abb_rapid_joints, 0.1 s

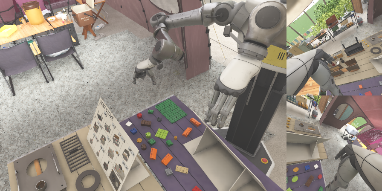R joints 12 73 -29 138 33 -107 111, 467 -455 337, -1 0 -100, 50 -86 0, 61, tips 10 -2 134, 16 103 136, 6 47 80, -10 43 72. L joints 91 45 -59 110 67 -97 80, 659 45 625, 0 0 -100, -100 0 0, 104, tips 9 10 133, 25 -112 135, 7 -113 135, -11 -113 131. Torso joints 840. Base. Camera 1090 192 1057, -51 -54 -67, -68 73 -7
T_ROB_R: MoveAbsJ [11.5,73.4,-28.6,138.1,32.7,-106.8,111.2], vmax, fine, tool0;
T_ROB_R: g_MoveTo 61.1;
T_ROB_R: Set_thumb [9.9,-2.1,134.2];
T_ROB_R: Set_index [16.1,103.5,136.0];
T_ROB_R: Set_middle [6.3,46.9,80.3];
T_ROB_R: Set_ring [-10.4,43.3,71.6];
T_ROB_L: MoveAbsJ [91.4,44.5,-59.2,109.6,66.7,-97.2,80.0], vmax, fine, tool0;
T_ROB_L: g_MoveTo 103.7;
T_ROB_L: Set_thumb [8.8,9.9,133.1];
T_ROB_L: Set_index [24.9,-112.4,134.9];
T_ROB_L: Set_middle [6.5,-112.6,135.3];
T_ROB_L: Set_ring [-11.3,-113.2,131.3];
Set_torso [839.8];
Set_base [0.0,0.0,0.0];

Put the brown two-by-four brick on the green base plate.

T_ROB_R: MoveAbsJ [9.3,70.6,-33.5,133.4,25.6,-101.4,111.5], vmax, fine, tool0;
T_ROB_R: g_MoveTo 56.2;
T_ROB_R: Set_thumb [9.9,-0.1,134.2];
T_ROB_R: Set_index [16.1,101.5,136.0];
T_ROB_R: Set_middle [6.3,46.9,80.2];
T_ROB_R: Set_ring [-10.8,42.8,71.3];
Set_base [-0.1,-0.1,0.0];
